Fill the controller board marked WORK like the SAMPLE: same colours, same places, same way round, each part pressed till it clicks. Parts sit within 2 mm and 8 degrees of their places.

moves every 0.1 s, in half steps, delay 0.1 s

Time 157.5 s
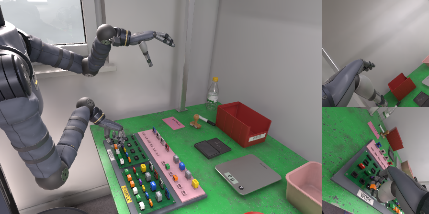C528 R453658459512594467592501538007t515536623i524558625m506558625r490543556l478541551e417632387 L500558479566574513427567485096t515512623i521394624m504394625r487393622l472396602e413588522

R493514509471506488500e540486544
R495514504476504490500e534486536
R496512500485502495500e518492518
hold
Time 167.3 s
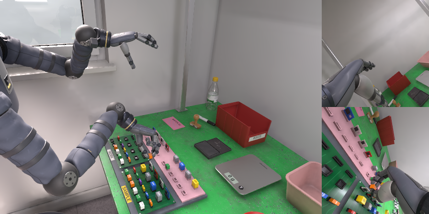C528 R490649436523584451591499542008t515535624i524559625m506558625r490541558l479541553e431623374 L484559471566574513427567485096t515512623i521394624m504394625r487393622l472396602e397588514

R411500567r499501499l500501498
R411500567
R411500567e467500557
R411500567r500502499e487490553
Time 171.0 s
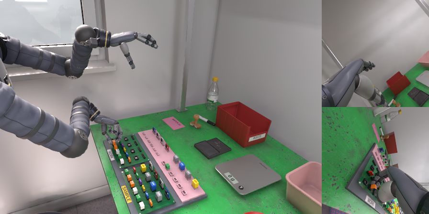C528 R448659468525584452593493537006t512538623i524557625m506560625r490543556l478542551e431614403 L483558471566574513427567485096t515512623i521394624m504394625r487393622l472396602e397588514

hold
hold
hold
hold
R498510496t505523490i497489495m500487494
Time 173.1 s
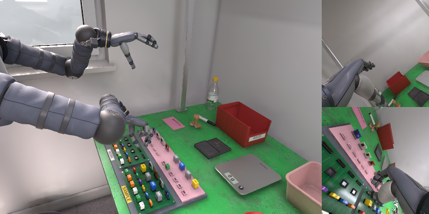C528 R486646445523584451592498540017t515531624i524563625m506563625r490540564l479539559e465585384 L484559471566574513427567485096t515512623i521394624m504394625r487393622l472396602e397589514

R595502441500498500500
R585510450500496500500
R571522458
R547540472
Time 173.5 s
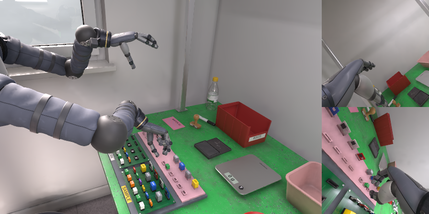C528 R505648434523584451591499542017t515530624i524563625m506563625r490540565l479539559e468582371 L484559471566574513427567485096t515512623i521394624m504394625r487393622l472396602e397589514

R524552486500500500500
R507548495
R500530500
R498516501
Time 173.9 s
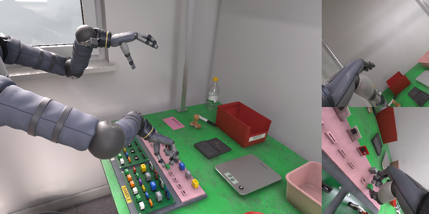C528 R510657431523584450591500542017t515530624i524563625m506563625r490540566l479539559e467585369 L484559471566574513427567485096t515512623i521394624m504394625r487393622l472396602e397589514

R500508500
R500504500
hold
hold
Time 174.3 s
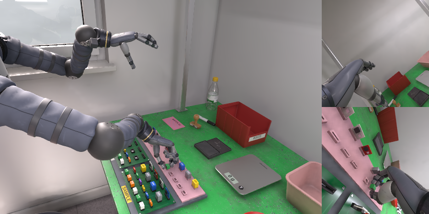C528 R510659431523584450591500542017t515530624i524563625m506563625r490540566l479539559e466587370 L484559471566574513427567485096t515512623i521394624m504394625r487393622l472396602e397589514

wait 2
Rt500504500i500496500m500495500
hold
Ri500496500m500495500
R500500500i500501500m500499500
Rt501504499i500498499m500498499
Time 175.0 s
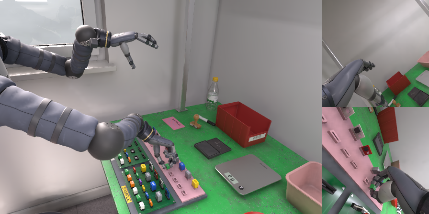C528 R510659431523584451591499542011t515533624i524560625m506559626r490540566l479539559e466587370 L484559471566574513427567485096t515512623i521394624m504394625r487393622l472396602e397589514

Rt501509497i499495498m500495497r500501498l501501498
Rt502513496i499493498m500493497r500500497
Rt501512496r500500497l501500497
Rt501512496r500500497l500500497
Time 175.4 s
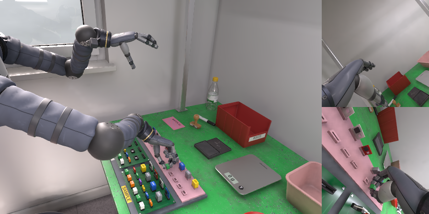C528 R510659431523584451591499542009t515535624i524559625m506558625r490540564l479539558e466587370 L484559471566574513427567485096t515512623i521394624m504394625r487393622l472396602e397589514

Rr500500497
R500498500m499493497r500500497l500500498
R500492500r500500497l501501498
R500480500
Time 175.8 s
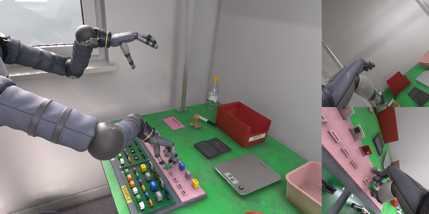C528 R510659431523584450591499542009t515535624i524559625m506558625r490540560l479539555e466587370 L484559471566574513427567485096t515512623i521394624m504394625r487393622l472396602e397589514

R498464501m500493497r500501498l500501498
R492458506e510478498
R469468519e506484510
R447482535r499501499l500501499
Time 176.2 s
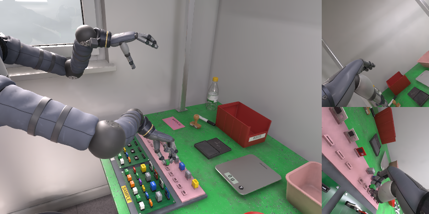C528 R509653431523584451591499542009t515535624i524559625m506558625r490541558l479541552e467584369 L484559471566574513427567485096t515512623i521394624m504394625r487393622l472396602e397589514

R427494549
R417498556
R414498559r500501499l500500499
R414498559e480516562
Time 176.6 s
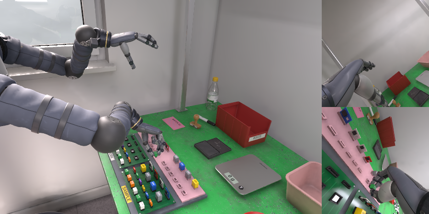C528 R495650441523584451591499542009t515535624i524559625m506558625r490541557l478542552e466586376 L484559471566574513427567485096t515512623i521394624m504394625r487393622l472396602e397589514

R413502557e477514566
R413502557e474516567
R413500557
R414498559
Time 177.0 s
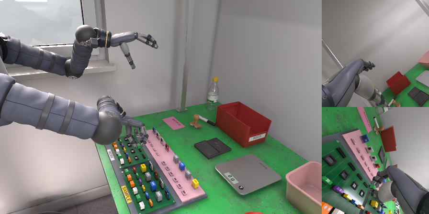C528 R477650453523584451591499542009t515535624i524559625m506558625r490542556l478541551e461589390 L484559471566574513427567485096t515512623i521394624m504394625r487393622l472396602e397589514

R414500559
R415502557501500502500
R420502552503500503500e455510560
R430504546506500504500
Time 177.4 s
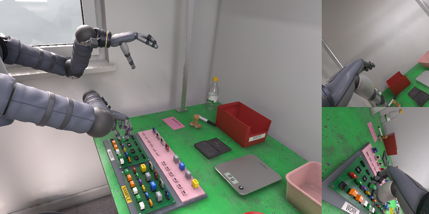C528 R458650466523584451591500542009t515535624i524559625m506558625r490542556l478541551e452594404 L484559471566574513427567485096t515512623i521394624m504394625r487393622l472396602e397589514

R447510535516500507500
R465518521522500511500
R485518506522500511500
R497516499519500509500
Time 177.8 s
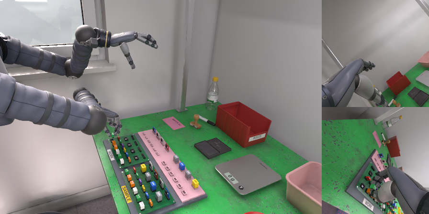C528 R446653474519589459591500542009t515535624i524559625m506558625r490542556l478541551e446597409 L483559471566574513427567485096t515512623i521394624m504394625r487393622l472396602e397589514

R501510497
R500506500505498502500
hold
R500500500500500500500
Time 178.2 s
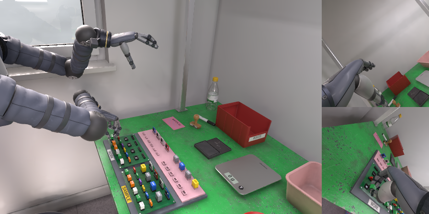C528 R445655474515593468591500542009t515535624i524559625m506558625r490542556l478541551e447599405 L484559471566574513427567485096t515512623i521394624m504394625r487393622l472396602e397589514

hold
hold
hold
R500506500500498500500t501514495i499492497m499492496r500501500
R499512498499496503500t502521492i498489496m499489494
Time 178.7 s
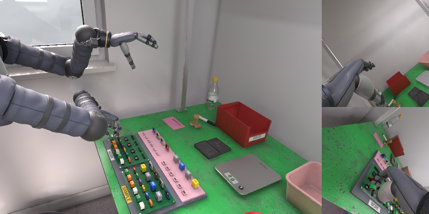C528 R445655474515593468591500542009t515535624i524559625m506558625r490542556l478541551e447599405 L484559471566574513427567485096t515512623i521394624m504394625r487393622l472396602e397589514

R501512497499500503500t502522491m499488494
R500510500498502501500i498489496
R498508505487504495500t502522491
R494512507472506490500e457508548
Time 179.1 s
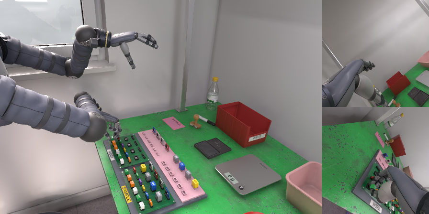C528 R446658474514593466591501542008t515536623i524558625m505558625r490543556l478541551e447599405 L484559471566574513427567485096t515512623i521394624m504394625r487393622l472396602e397589514

R494514507469506489500e450508551
R495514504476504490500
R496512500487502495500
hold
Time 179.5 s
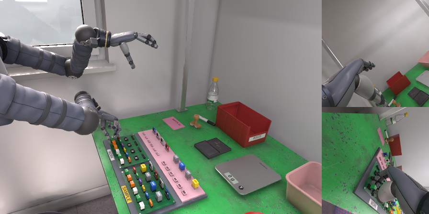C528 R445658475520584449592501539007t514536623i524558625m505558625r490543556l478541551e438600415 L483558471566574513427567485096t515512623i521394624m504394625r487393622l472396602e397588514

hold
hold
R498512496500500500500t504526489i497486495m500485493
R498516494499500498500t507539478i496479490m500478488
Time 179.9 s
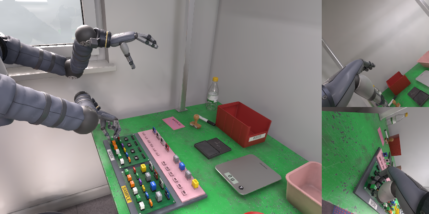C528 R445658475520583449592501538007t514536623i524558625m505558625r490543556l478541551e437599416 L483559471566574513427567485096t515512623i521394624m504394625r487393622l472396602e397589514

R498518494t508542475i496478489m499477486
R498520494i498477489
Ri501476489
hold
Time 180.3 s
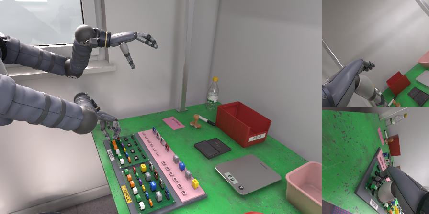C528 R445660475522583449592500538006t513537623i522558625m506558625r490543556l478541551e437600416 L483558471566574513427567485096t515512623i521394624m504394625r487393622l472396602e397588514

hold
hold
R498506496t503523490i498488495m499488494
R499500498t501500500i500499500m500499500
R499498498t500498500i500501500m500501500
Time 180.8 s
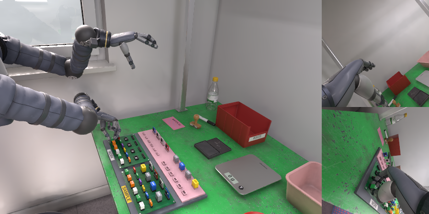C528 R445659475521583449592500538007t514536623i523558625m506558625r490543556l478541551e437600416 L483559471566574513427567485096t515512623i521394624m504394625r487393622l472396602e397589514

R499494498t500498500i500502500m500502500
R499480498t500498499i500503499m500503499
R502464499
R508448503503500501500t500498500i500501500
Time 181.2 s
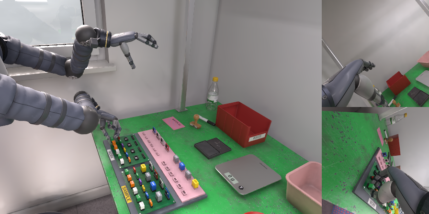C528 R445656475521583448592501538013t514533623i523561625m506561625r490543556l478541551e438599416 L484559471566574513427567485096t515512623i521394624m504394625r487393622l472396602e397588514

R520440507507500501500t500498501r500499502l500499501
R545448516515500505500m500501501r500500504l501497503
R573464524522498511500t501499501i501500500r500499503l501498505e546472475
R590482530527498513500r500498506e546472470
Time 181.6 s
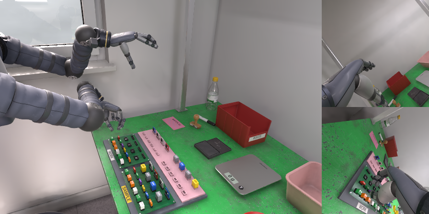C528 R452646478519587455592500539017t514531624i523562625m506563625r490542559l478539553e443595414 L483558471566574513427567485096t515512623i521394624m504394625r487393622l472396602e397588514

R596492534531498511500i501501500r500498505e546466470
R596498534532498510500r500499505l500500502e540472471
R596498534532498510500r500500502e532482472
R596500534531498511500r500500502l500500502
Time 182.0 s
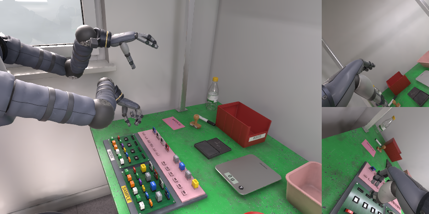C528 R472644486511596475592500540018t515531624i524563625m506563625r490540565l478539557e453589408 L484559471566574513427567485096t515512623i521394624m504394625r487393622l472396602e397588514

R595504532531496511500
R585520528528498510500l501500502
R570538523523498508500
R541548516515498505500
